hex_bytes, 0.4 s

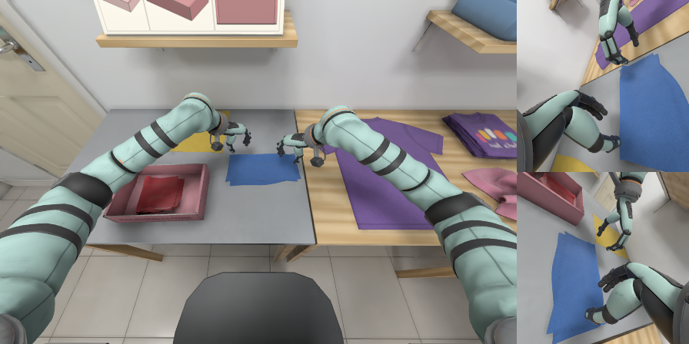R 98 445 343, 0 100 0, -79 0 62, 40, tips 12 13 105, 18 66 105, 3 66 105. L -64 445 390, 0 100 0, -79 0 -62, 40, tips 13 -13 104, 17 -65 105, 4 -66 105. Base. Head 0 45. Camera 1281, 0 84 54, 100 0 0

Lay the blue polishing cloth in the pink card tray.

8BF7D27F88067FB5CD80980080080080080080080080080085D7D97F37FF7F5A38808800800800800800800800800800800800800800800
